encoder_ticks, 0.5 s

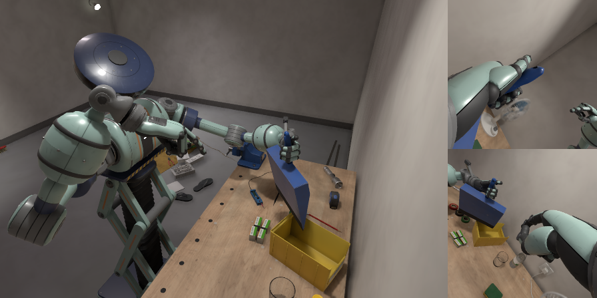R joints 104 61 -45 105 -82 97 -161, 460 -285 533, 16 10 -98, 85 50 19, 0, tips 33 78 94, 29 110 122, 5 40 64, -10 38 58. L joints 64 24 -41 70 140 -53 17, 627 23 428, -49 -86 13, -87 47 -17, 0, tips 66 -96 79, 22 -46 80, 5 -45 74, -12 -44 69. Torso joints 479. Camera 809 -786 920, -35 78 -51, 91 41 0
3228,2744,1536,3241,1114,3146,215,0,33,78,94,29,110,122,5,40,64,-10,38,58,2780,2322,1584,2846,3637,1441,2236,0,66,-96,79,22,-46,80,5,-45,74,-12,-44,69,479

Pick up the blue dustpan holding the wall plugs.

3229,2745,1537,3241,1115,3146,215,0,33,79,94,29,110,121,5,40,64,-10,38,58,2721,2305,1673,2824,3645,1539,2314,0,64,-96,79,22,-45,76,5,-45,71,-12,-45,66,479
